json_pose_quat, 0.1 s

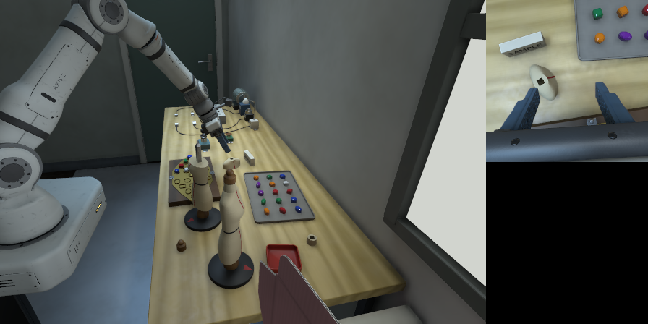R 557 395 122, 45 0 -89, 1 -100 0, 69. Base. Camera 490 -572 562, 12 88 -47, 99 -13 1
{"arm": {"position": [0.557, 0.395, 0.122], "rotation": [0.001, 0.973, 0.004, 0.231], "gripper": 0.069}, "base": [0.000, 0.000, 0.000]}

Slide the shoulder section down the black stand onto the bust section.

{"arm": {"position": [0.560, 0.408, 0.111], "rotation": [-0.018, 0.969, 0.084, 0.231]}}
